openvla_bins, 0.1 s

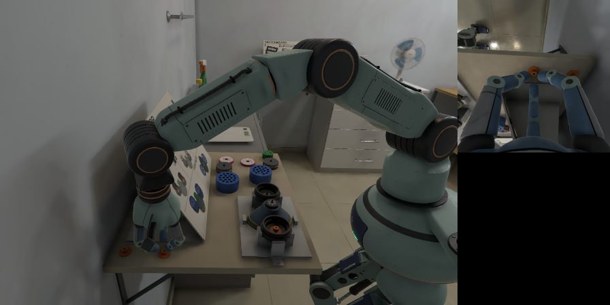R -146 199 591, -4 82 57, -90 -28 34, 16, tips 0 -16 147, 14 8 146, -14 8 146. Base. Camera 499, 3 -89 -46

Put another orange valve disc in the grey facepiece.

128 134 134 128 128 128 29 128 128 128 128 128 128 128 128 128 128 128 128
